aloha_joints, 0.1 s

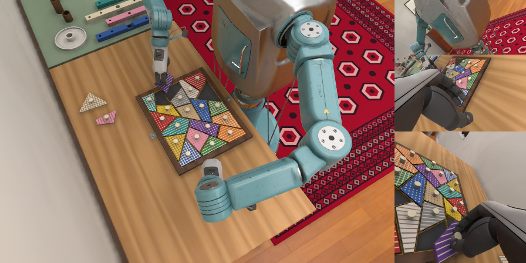R joints 54 45 -68 132 43 -69 29, 378 -82 72, -1 -2 -100, 63 78 -2, 7, tips 15 36 124, 21 60 125, 4 56 125. L joints 92 64 -83 73 123 -101 -102, 450 398 182, 0 1 -100, 42 91 0, 25, tips 15 -27 125, 21 -67 126, 4 -66 126. Torso joints 287. Base. Camera 614 622 986, -22 -42 -88, -87 49 -1
[1.609, 1.114, -1.440, 1.268, 2.140, -1.761, -1.787, 0.26, 0.015, -0.027, 0.125, 0.021, -0.067, 0.126, 0.004, -0.066, 0.126, 0.941, 0.782, -1.191, 2.301, 0.748, -1.201, 0.498, 0.07, 0.015, 0.036, 0.124, 0.021, 0.060, 0.125, 0.004, 0.056, 0.125, 0.287, 0.000, 0.000, 0.000]

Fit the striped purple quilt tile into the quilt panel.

[1.610, 1.114, -1.440, 1.270, 2.140, -1.761, -1.785, 0.26, 0.015, -0.027, 0.124, 0.021, -0.068, 0.126, 0.004, -0.066, 0.126, 0.843, 0.696, -1.222, 2.349, 0.486, -1.334, 0.752, 0.00, 0.015, 0.040, 0.123, 0.021, 0.057, 0.124, 0.004, 0.055, 0.125, 0.287, 0.000, 0.000, 0.000]
